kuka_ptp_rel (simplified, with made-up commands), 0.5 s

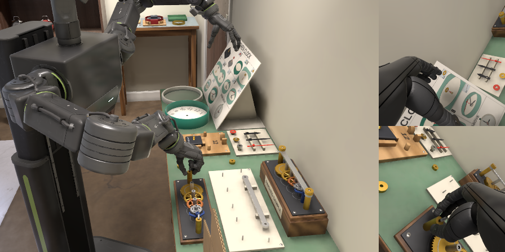R joints 94 29 -116 129 38 -55 78, 391 8 59, 0 0 -100, 74 67 0, 12, tips 12 27 104, 20 51 105, 6 52 106, -9 35 51, -18 34 46. L joints 46 117 -29 121 105 -61 18, 380 424 313, 0 0 -100, -100 0 0, 81, tips 13 10 103, 18 -89 104, 3 -90 105, -11 -90 102, -24 -88 86. Torso joints 699. Base. Camera 674 -824 694, -28 83 -48, 95 32 0

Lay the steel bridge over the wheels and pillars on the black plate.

R: PTP_REL {A1 4.62, A2 0.05, A3 1.31, A4 -9.37, A5 10.53, A6 4.29, A7 -5.89}
R: GRIP(24.8)
R: SET_thumb({thumb_x -0.1, thumb_y -5.5, thumb_z 0.0})
R: SET_index({index_x 0.0, index_y 5.5, index_z 0.5})
R: SET_middle({middle_x 0.0, middle_y 6.3, middle_z 0.2})
R: SET_ring({ring_x 0.2, ring_y -0.2, ring_z 2.6})
R: SET_little({little_x -0.8, little_y 0.3, little_z 0.9})
L: PTP_REL {A1 -0.07, A2 -0.07, A3 -0.22, A4 0.07, A5 -0.21, A6 0.22, A7 0.07}
SET_torso({t1 1.4})
